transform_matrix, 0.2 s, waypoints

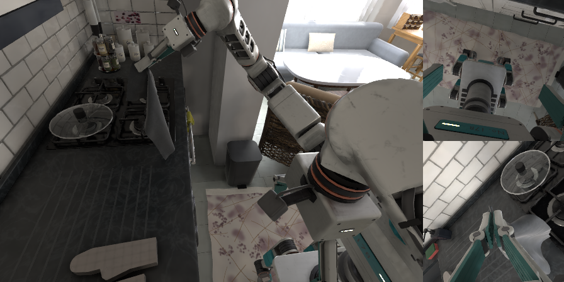R 705 -499 1259, 81 -6 -59, -36 -84 -41, 2. L 419 -13 1151, 0 0 -100, 0 -100 0, 144. Camera 601 115 1529, -14 -71 -69, -99 14 6
right matrix: 0.468 -0.360 0.807 0.705 -0.540 -0.840 -0.061 -0.499 0.700 -0.407 -0.587 1.259; gripper: 0.002
left matrix: 1.000 0.002 0.000 0.419 0.002 -1.000 -0.003 -0.013 0.000 0.003 -1.000 1.151; gripper: 0.144

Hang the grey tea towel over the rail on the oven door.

right matrix: 0.379 -0.488 0.786 0.656 -0.707 -0.701 -0.094 -0.551 0.597 -0.520 -0.611 1.259; gripper: 0.000
left matrix: 1.000 0.002 0.001 0.419 0.002 -1.000 -0.002 -0.013 0.001 0.002 -1.000 1.151
